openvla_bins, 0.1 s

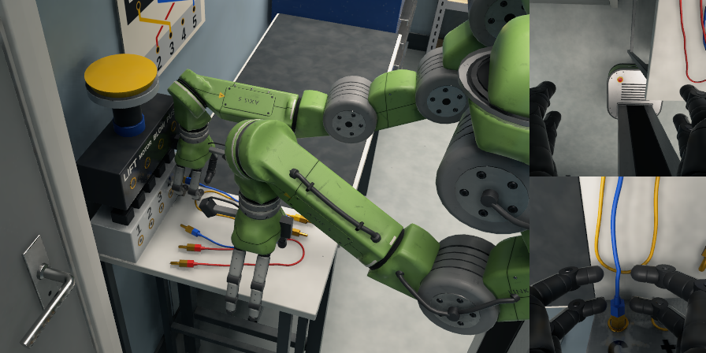R -151 25 1316, -4 74 68, -31 63 -71, 25, tips 18 -20 131, 18 20 131, -18 19 131, -18 -20 131. L -11 152 942, -3 74 67, 30 -64 71, 126, tips 18 74 147, 18 -74 147, -18 -74 147, -18 74 147. Base. Camera 932, 3 -74 -67

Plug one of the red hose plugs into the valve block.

128 128 128 128 128 128 43 128 129 128 128 128 128 128 127 128 128 128 128 128 128 128 128 128 128 255 128 128 128 128 128 128 128 128 128 128 128 128 128 128 128
